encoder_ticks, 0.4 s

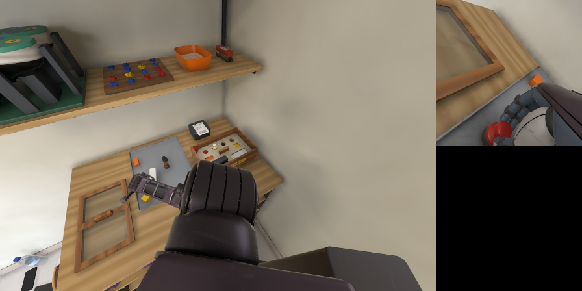R joints 12 15 9 73 -7 -55 33, 492 -363 40, 0 -1 -100, 77 -63 0, 15, tips 13 25 104, 20 54 105, 5 53 105, -8 34 51, -18 33 46. Torso joints 895. Base. Head -83 49. Camera 60 -80 754, 8 -65 -75, -99 -12 0
2179,2215,2153,2877,1964,1428,2426,15,13,25,104,20,54,105,5,53,105,-8,34,51,-18,33,46,895,0,0,2048,1104,2602

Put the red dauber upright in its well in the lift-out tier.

2136,2249,2187,3060,2021,1281,2386,0,13,36,101,19,49,104,5,49,103,-8,35,48,-18,34,44,895,0,0,2048,1104,2602
